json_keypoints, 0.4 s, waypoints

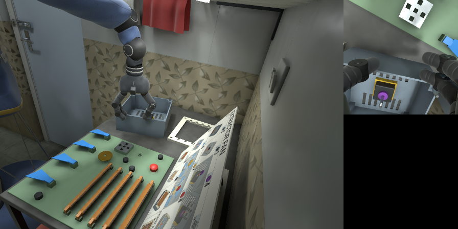R 494 -700 113, 0 0 -100, -79 62 0, 65, tips 0 -45 172, 15 43 173, -15 43 173. Base. Camera 142 -1279 521, 60 62 -50, 76 -65 11
{"arm": {"points": [493.6, -699.7, 233.4, 527.5, -726.2, 113.5, 460.5, -673.5, 113.3], "thumb": [0.0, -44.7, 172.0], "index": [15.2, 43.0, 172.7], "middle": [-15.2, 43.1, 172.7]}, "base": [0.0, 0.0, 0.000]}

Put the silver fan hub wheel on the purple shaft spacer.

{"arm": {"points": [418.6, -753.2, 176.7, 437.9, -791.0, 56.8, 399.4, -715.6, 56.6], "thumb": [0.0, -44.4, 170.8], "index": [15.2, 43.2, 172.8], "middle": [-15.2, 43.2, 172.8]}, "base": [0.0, 0.0, -0.001]}
